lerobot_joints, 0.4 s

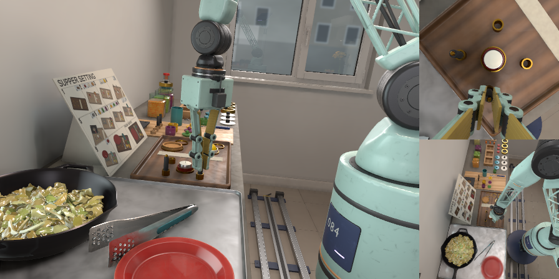R joints 32 31 141 2 8 26, 437 -252 62, 0 0 -100, -86 -51 0, 12. Torso joints 145. Base. Camera 596 599 385, -20 -94 -28, -98 18 9
{"j1.pos": 31.9, "j2.pos": 30.5, "j3.pos": 141.5, "j4.pos": 1.7, "j5.pos": 8.0, "j6.pos": 26.0, "grip.pos": 7, "t1.pos": 145.0, "forward.pos": 0.0, "left.pos": 0.0, "turn_left.pos": 0.0}

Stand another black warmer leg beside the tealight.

{"j1.pos": 31.9, "j2.pos": 30.5, "j3.pos": 141.5, "j4.pos": 1.8, "j5.pos": 7.9, "j6.pos": 26.0, "grip.pos": 13, "t1.pos": 145.0, "forward.pos": 0.1, "left.pos": 0.1, "turn_left.pos": 0.0}
